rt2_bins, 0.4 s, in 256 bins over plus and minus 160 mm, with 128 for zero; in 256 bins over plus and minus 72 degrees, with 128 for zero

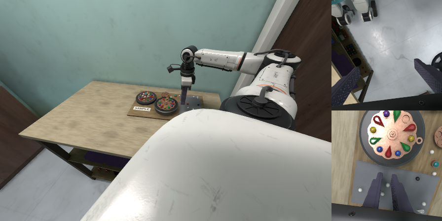R 275 -578 75, 1 0 -100, 40 -92 0, 21. L 416 308 455, 0 0 -100, 0 100 0, 128. Base. Head -61 43. Camera 110 -73 483, 36 -64 -68, -87 -49 0

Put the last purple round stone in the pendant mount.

0 74 70 111 128 129 133 214 128 128 128 128 128 128 0 128 128 128 128 128
